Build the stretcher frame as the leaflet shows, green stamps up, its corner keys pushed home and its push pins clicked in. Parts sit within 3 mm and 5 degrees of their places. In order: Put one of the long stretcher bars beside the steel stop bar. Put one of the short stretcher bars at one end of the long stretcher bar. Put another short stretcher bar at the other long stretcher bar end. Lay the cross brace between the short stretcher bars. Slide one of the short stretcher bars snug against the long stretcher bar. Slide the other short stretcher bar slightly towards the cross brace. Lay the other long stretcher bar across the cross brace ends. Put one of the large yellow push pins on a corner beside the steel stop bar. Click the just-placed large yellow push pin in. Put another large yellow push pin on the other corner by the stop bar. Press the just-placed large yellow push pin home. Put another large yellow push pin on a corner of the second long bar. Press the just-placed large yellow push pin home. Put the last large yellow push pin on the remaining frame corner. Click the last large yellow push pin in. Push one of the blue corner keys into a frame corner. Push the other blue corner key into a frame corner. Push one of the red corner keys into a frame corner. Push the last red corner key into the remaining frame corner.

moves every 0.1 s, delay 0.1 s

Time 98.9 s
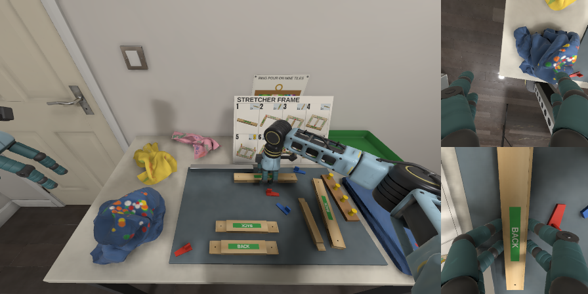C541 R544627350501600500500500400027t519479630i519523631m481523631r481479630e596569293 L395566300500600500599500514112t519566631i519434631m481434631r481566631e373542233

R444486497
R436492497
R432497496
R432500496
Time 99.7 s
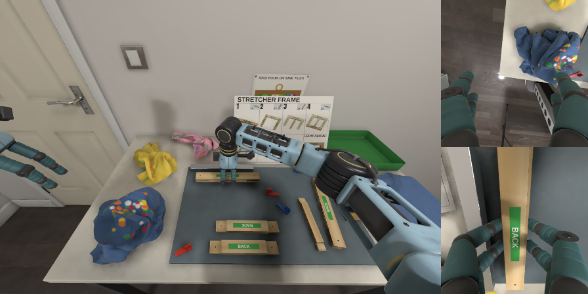C541 R504625349501600500500500400027t519479630i519523631m481523631r481479630e569570305 L395566300500600500599500514112t519566631i519434631m481434631r481566631e373542233

R492515498
hold
hold
R501500499
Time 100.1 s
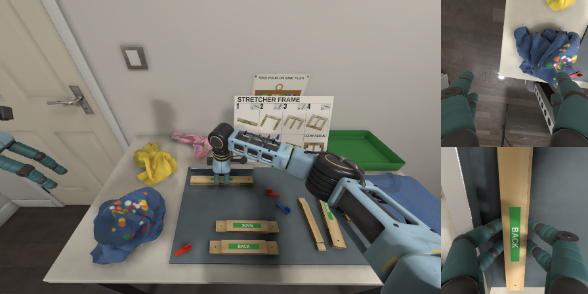C541 R501630348501600500500500400027t519479630i519523631m481523631r481479630e564572305 L395566300500600500599500514112t519566631i519434631m481434631r481566631e373542233

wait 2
Rt500509497i500485495m500485495r500514495
Rt499500500i500500501m500500501r500499500
Rt500498500i500502500m500502500r500498500
Rt500496500i500504500m500504500r500496500
Rt500493500i500507499m500507499r500494500
Rt500493500r500494500
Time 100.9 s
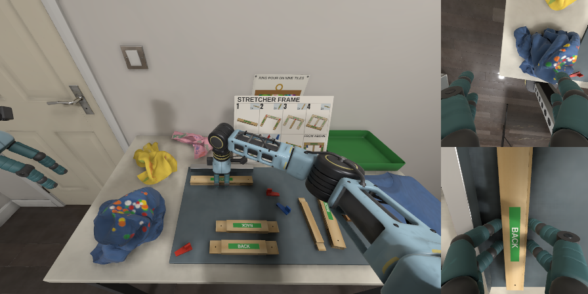C541 R501630348501600500500500400033t518476631i519525631m481525631r481476631e564572305 L395566300500600500599500514112t519566631i519434631m481434631r481566631e373542233

Rt500496500i500503500m500504500
hold
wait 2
R501498500
hold
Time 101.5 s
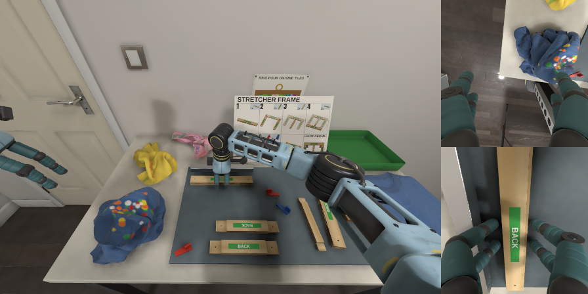C541 R501630348501600500500500400044t518470631i519530631m481531631r481470631e564572305 L395566300500600500599500514112t519566631i519434631m481434631r481566631e373542233

R501498499502500500500
R501498498505500500500
R501497498509500500500
R501496497515500500500
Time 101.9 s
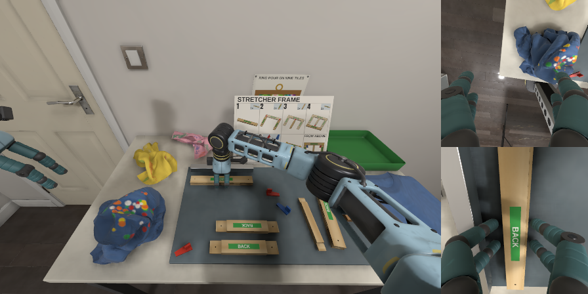C541 R501630348501600502500502400044t518470631i519530631m481531631r481470631e564572305 L395566300500600500599500514112t519566631i519434631m481434631r481566631e373542233

R501495496519500500500
R501495496522500501500
R501494496522500501500
R501495496522500500500
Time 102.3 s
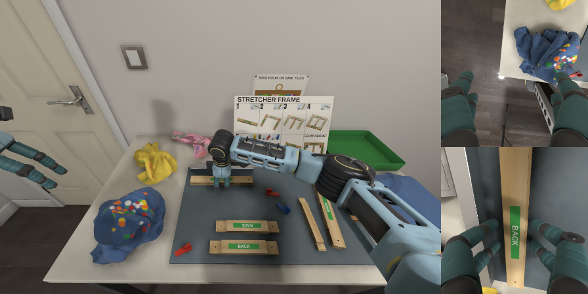C541 R501628348501598522500522402044t518470631i519530631m481531631r481470631e570572304 L395566300500600500599500514112t519566631i519434631m481434631r481566631e373542233

R500495499519500500500
R500496505514500500500
R500497512509499500500
R501498518
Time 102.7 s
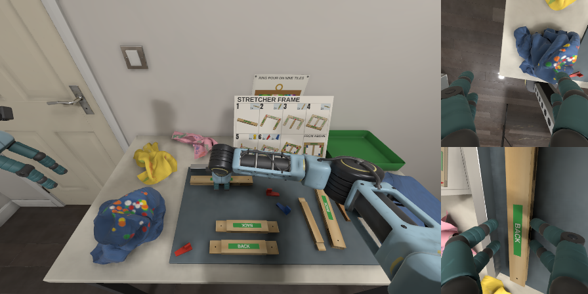C541 R500627349501590543500543410044t518470631i519530631m481531631r481470631e573572303 L395566300500600500599500514112t519566631i519434631m481434631r481566631e373542233

R501499520
R501500517
R501500512
hold
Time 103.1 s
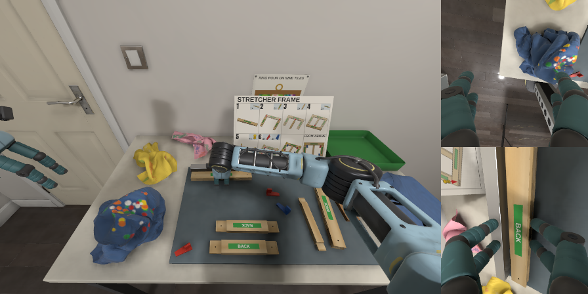C541 R500626355501589547501547411044t518470631i519530631m481531631r481470631e572572304 L395566300500600500599500514112t519566631i519434631m481434631r481566631e373542233

hold
R502499500
R502499500
hold
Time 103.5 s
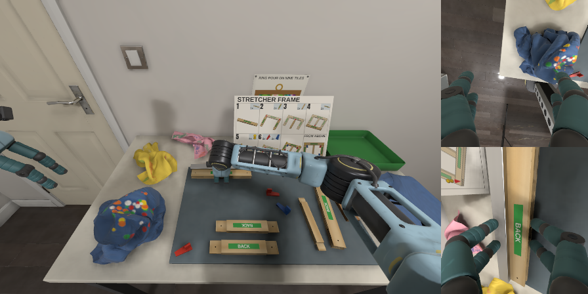C541 R500626357501588547500547412044t518470631i519530631m481531631r481470631e572572304 L395566300500600500599500514112t519566631i519434631m481434631r481566631e373542233

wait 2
R501493498
R503486494499500500500
R507483482496501500500
R513486468492501501500
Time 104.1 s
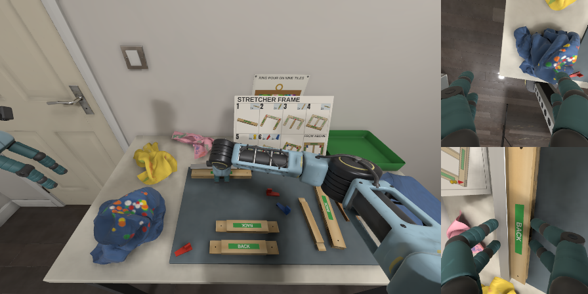C541 R501625356501588547500547412044t518470631i519531631m481531631r481470631e572571304 L395566300500600500599500514112t519566631i519434631m481434631r481566631e373542233

R518490454488501501500t500505500i500492499m500492499r500508499
R522495445485500500500t500502500i500498500m500497500r500502500e526497492
R524498440484500500500t500507499i500489498m500489498r500511498
R524499438483500500500t500499500i500502500m500501500r500498500
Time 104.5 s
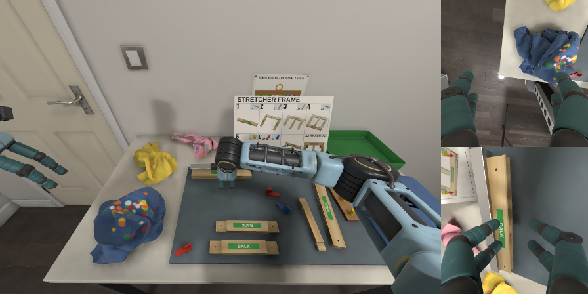C541 R505621343500593537499537407038t518473631i519527631m481527631r481474630e579570302 L395566300500600500599500514112t519566631i519434631m481434631r481566631e373542233

R524500437482501500500r500497501
R524500437482501500500i500505501m500505501
R524500439483501499500
R523500442484500500500
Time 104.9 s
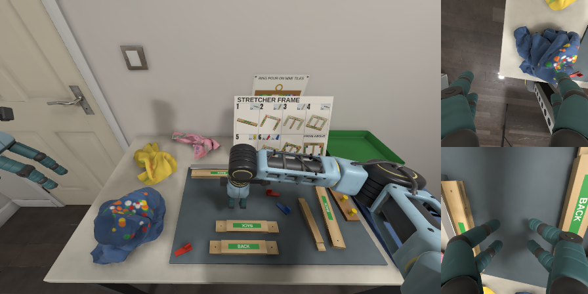C541 R513621323500598519499519402039t518472631i519527631m481527631r481473631e588570298 L395566300500600500599500514112t519566631i519434631m481434631r481566631e373542233

R520500452486500500500
R515500463489500500500
R509500477
R505500488496500499500
